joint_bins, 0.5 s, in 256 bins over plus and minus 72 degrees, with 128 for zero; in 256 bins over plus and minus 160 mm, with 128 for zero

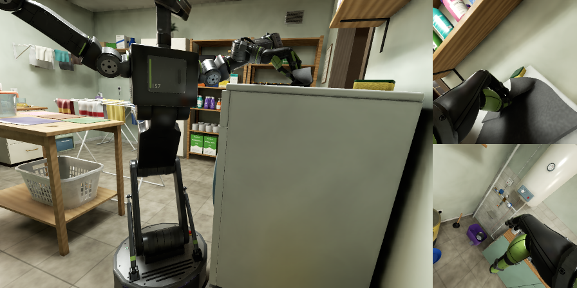R joints 156 60 -87 104 91 -115 55, 335 -331 1435, 23 -7 -97, 91 -33 24, 96, tips 15 -12 123, 21 106 124, 4 106 125, -13 107 122, -28 104 102. L joints 143 56 -134 136 41 -107 112, 454 361 1212, 45 46 -77, -52 -56 -64, 0, tips 16 -37 126, 22 -53 126, 4 -51 126, -13 -48 121, -28 -49 109. Torso joints 470. Camera 1027 -208 1135, -87 43 -24, 43 90 6

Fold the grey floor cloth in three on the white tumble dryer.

128 128 128 128 128 128 128 255 128 128 128 128 128 128 128 128 128 128 128 128 128 128 128 119 157 132 139 92 151 104 0 128 128 128 128 128 128 128 128 128 128 128 128 128 128 128 128
